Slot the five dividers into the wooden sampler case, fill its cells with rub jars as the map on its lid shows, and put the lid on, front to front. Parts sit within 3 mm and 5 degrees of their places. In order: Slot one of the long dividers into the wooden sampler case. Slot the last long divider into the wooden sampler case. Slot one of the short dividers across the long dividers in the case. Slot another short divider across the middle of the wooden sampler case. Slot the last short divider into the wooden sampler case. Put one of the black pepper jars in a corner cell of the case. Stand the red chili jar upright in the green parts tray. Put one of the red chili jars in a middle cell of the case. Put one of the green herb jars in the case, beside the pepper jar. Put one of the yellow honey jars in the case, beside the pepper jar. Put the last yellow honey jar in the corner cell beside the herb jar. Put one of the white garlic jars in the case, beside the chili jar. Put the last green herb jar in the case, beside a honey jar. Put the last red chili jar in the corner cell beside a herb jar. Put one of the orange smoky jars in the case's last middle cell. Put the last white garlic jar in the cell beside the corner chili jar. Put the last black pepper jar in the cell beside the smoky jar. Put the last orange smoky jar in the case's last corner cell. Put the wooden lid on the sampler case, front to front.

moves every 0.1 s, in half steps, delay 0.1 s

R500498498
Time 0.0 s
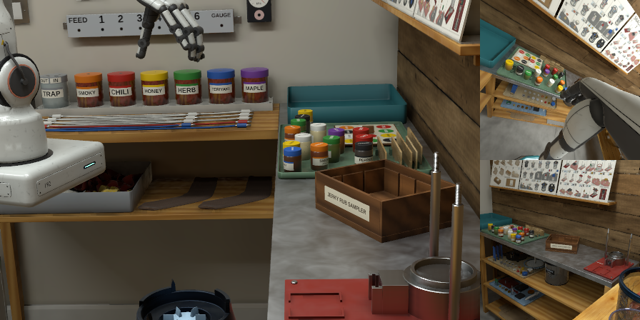C515 R451560734500600501592500461136t521485675i530648677m506649678r482650673l460647646e356476660

B503500502
B512500507
B524500515
B535500522
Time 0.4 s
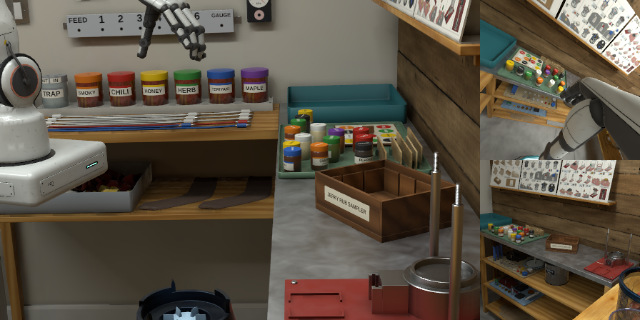C515 R454559734501600500593500463136t521484675i530648677m506649678r482650673l460647646e361476659

B545501528
B553501532
R502500498 B559502536
B564502540
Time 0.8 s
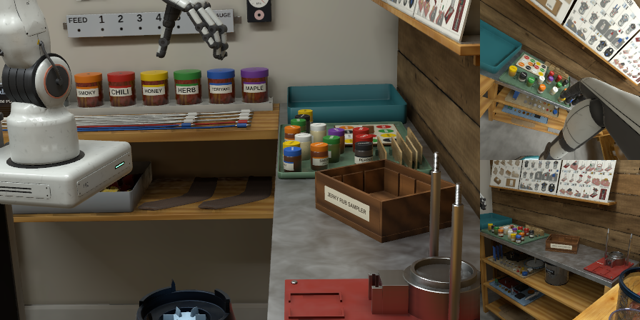C515 R469559735500600501596500472136t521484675i530648677m506649678r482650673l460647646e384476652

B566502541
B564502540
B562502539
B558502536
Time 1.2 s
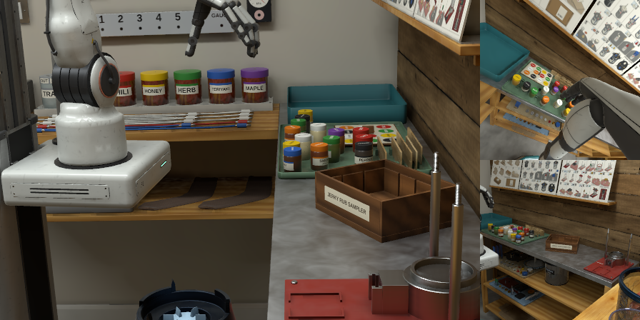C515 R487560739500600501599500483136t521484675i530648677m506649678r482650673l460647646e413476646

B550501531
B542501526
B531500519
B519500512
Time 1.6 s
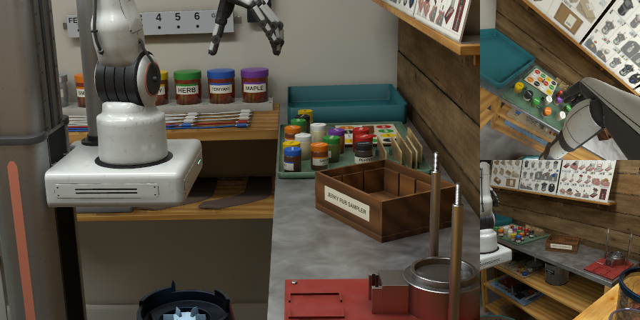C515 R499560743500600501600500491136t521484675i530648677m506649678r482650673l460647646e429476645

B507500505
hold
hold
hold
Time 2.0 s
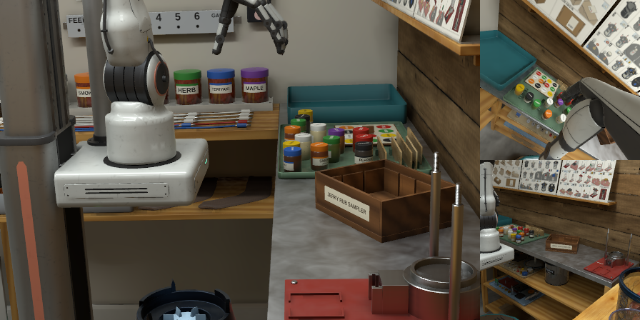C515 R500560744500600501600500492136t521484675i530648677m506649678r482650673l460647646e435476644

hold
R500498498
hold
Re498512498
Re499520496
